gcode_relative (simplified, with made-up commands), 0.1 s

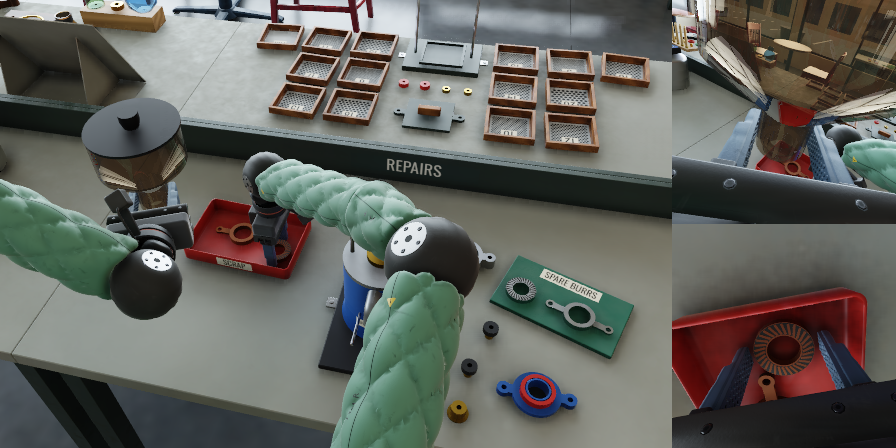R 900 110 19, 0 0 -100, -100 -7 0, 67. L 668 182 371, 86 48 -16, 49 -87 0, 47. Base. Camera 103 -318 1016, 65 24 -72, 31 -95 -4

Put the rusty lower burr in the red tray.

T1 G91 G1 X0.1 Y0.8 Z6.0 A0.0 B0.0 C0.0 S72.2
T2 G91 G1 X0.0 Y0.0 Z0.0 A0.0 B0.0 C0.0 S37.4
